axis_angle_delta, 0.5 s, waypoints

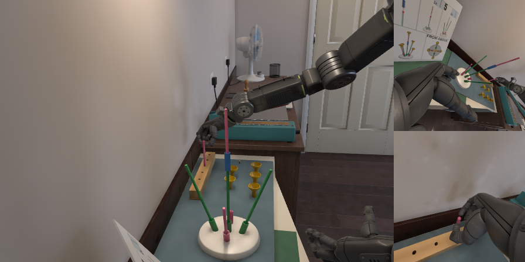R 526 -573 83, 44 23 -87, 46 -89 0, 12, tips 14 22 91, 15 56 92, 5 37 62, -8 33 55, -18 33 50. L 397 49 191, -22 -96 -15, -88 13 45, 81, tips 13 10 103, 18 -89 104, 3 -90 105, -11 -90 102, -24 -88 86. Base. Camera 678 455 533, -12 -93 -36, -99 15 -5

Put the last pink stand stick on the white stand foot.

right position: 0.0 0.0 0.0; gripper: 0.1; thumb: 0.1 0.6 0.0; index: 0.1 -1.0 0.0; middle: 0.0 0.0 0.0; ring: 0.0 0.0 0.0; little: 0.0 0.0 0.0
left position: 0.0 0.0 0.0
base: 0.0 0.0 0.0
